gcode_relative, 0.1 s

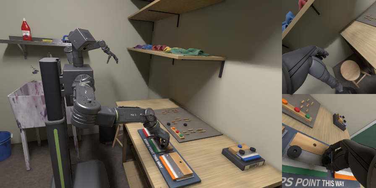R 425 -501 54, 1 0 -100, 89 -46 1, 2, tips 1 29 104, 25 49 105, 5 37 58, -8 34 53, -18 34 48. L 378 448 373, 0 0 -100, -100 0 0, 81, tips 13 10 103, 18 -89 104, 3 -90 105, -11 -90 102, -24 -88 86. Base. Camera 27 -1065 559, 39 87 -31, 92 -40 6

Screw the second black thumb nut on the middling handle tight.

T1 G91 G1 X0.0 Y0.0 Z0.0 A0.0 B0.0 C0.0 S0.0
T1 M100 (index) -2.0 0.4 -0.4
